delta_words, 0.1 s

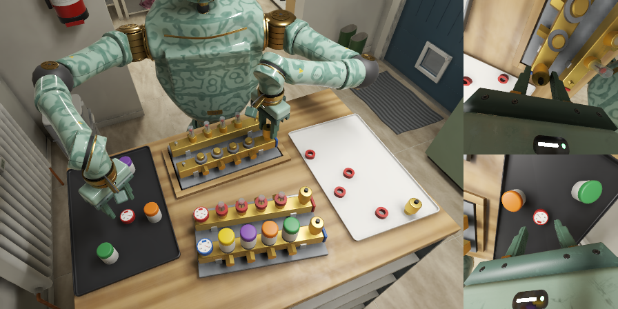R -313 682 401, -1 100 0, -55 0 -83, 54. L 79 672 637, 0 100 0, -60 0 80, 38. Base. Camera 767, -3 78 63, 100 4 0

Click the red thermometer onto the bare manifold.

R down 1 L down 1 cw 7 open 6 B500500500
